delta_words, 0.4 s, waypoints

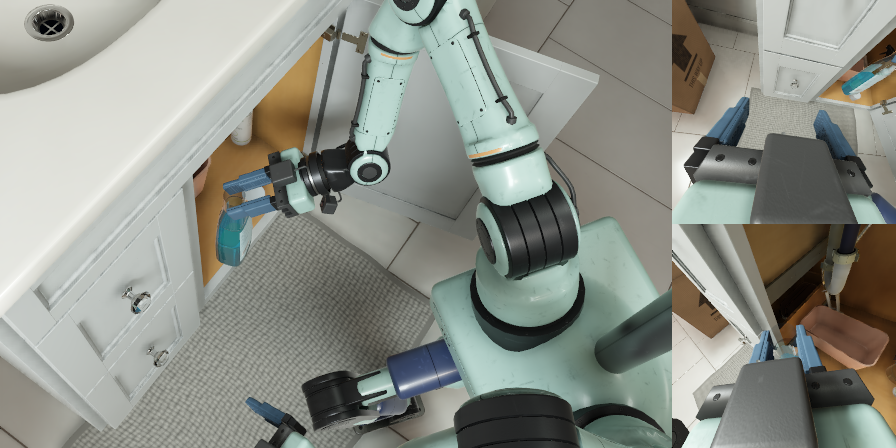R -24 1001 502, -90 41 -18, -19 0 98, 35. L -3 965 128, -62 63 46, 57 -3 82, 94. Camera 1500, 13 90 42, 99 -14 0

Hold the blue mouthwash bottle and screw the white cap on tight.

R up 58 near 156 ccw 32 close 4 L right 6 down 4 away 22 tipaway 9 cw 16 tipleft 10
